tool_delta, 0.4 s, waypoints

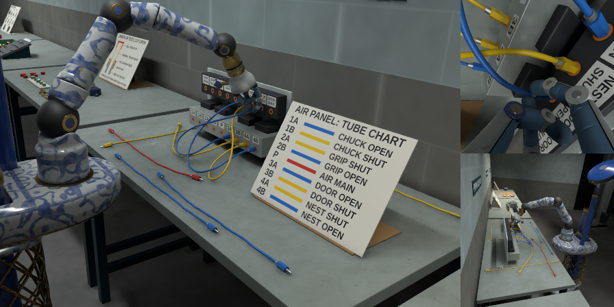R 90 415 1524, 42 86 29, 70 -51 51, 19, tips 0 28 102, 11 -7 142, -9 -7 141. Base. Camera 609, 1 36 93, 100 -2 0

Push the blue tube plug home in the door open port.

R499512508499500500487t500500500i480505491m518505492 B500500500
